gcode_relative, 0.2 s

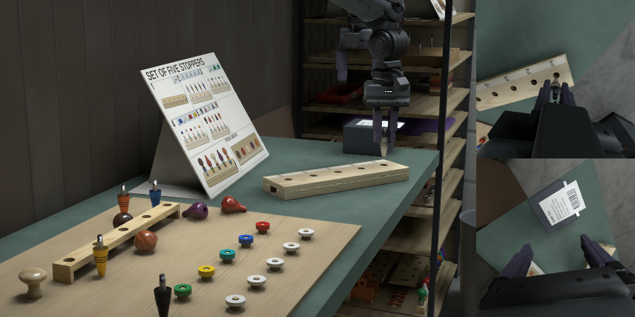R 359 -330 202, 0 0 -100, -96 26 0, 94. L 232 -115 97, 0 0 -100, -91 -42 0, 22. Base. Camera -185 1489 439, 43 -87 -23, -90 -44 -1

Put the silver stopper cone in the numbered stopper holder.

T2 G91 G1 X-0.2 Y-0.4 Z-8.3 A0.0 B0.0 C0.0 S0.0
